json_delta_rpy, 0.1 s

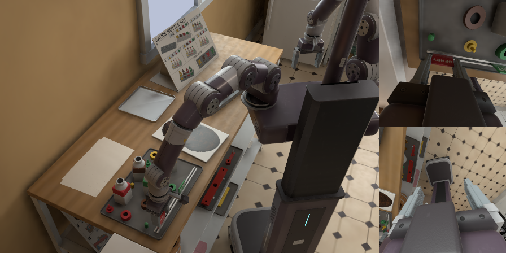R 333 -99 262, 0 0 -100, 0 -100 0, 94. L -232 585 53, 0 1 -100, 84 -54 -1, 51. Base. Camera -969 575 1165, 73 -9 -68, -12 -99 0

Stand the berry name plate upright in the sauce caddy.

{"left": {"position": {"x": 6.6, "y": -0.7, "z": 19.6}, "grip": 0.44}}
